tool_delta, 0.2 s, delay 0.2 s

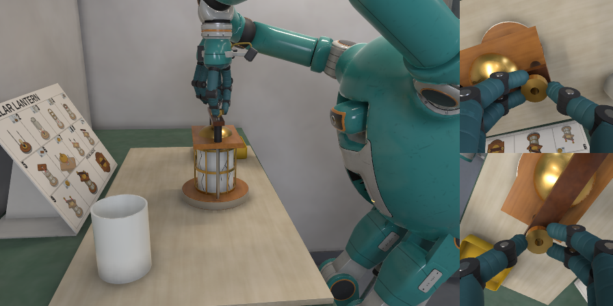R -40 151 904, 0 100 1, -75 1 -66, 17, tips 0 -17 144, 12 18 146, -12 17 146. L -25 152 767, 0 100 0, -22 0 -98, 17, tips 0 18 144, 12 -16 146, -12 -17 146. Base. Camera 403, 0 31 95, 100 -1 0

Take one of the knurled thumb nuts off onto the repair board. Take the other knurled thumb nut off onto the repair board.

R501501497500500465485t500524488i500481492m500483493 L500500497500500465485t500478489i500517493m500519492
